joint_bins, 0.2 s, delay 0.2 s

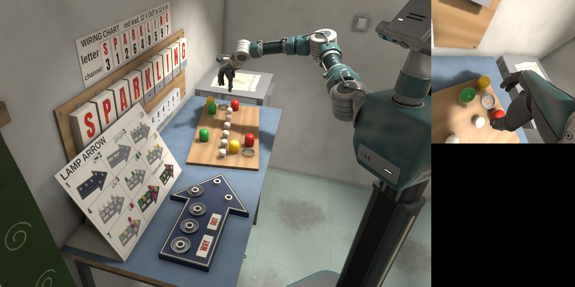R joints 64 122 -83 79 75 -53 59, 149 -810 150, 2 1 -100, 3 -100 -1, 65, tips 15 7 124, 24 87 125, 6 87 126, -10 40 66, -22 39 59. Torso joints 702. Base. Camera 809 443 758, -37 -75 -55, -90 42 3

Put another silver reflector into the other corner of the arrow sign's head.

126 117 118 118 125 126 152 174 128 128 128 128 128 128 128 128 128 128 128 128 128 128 128 128 128 128 128
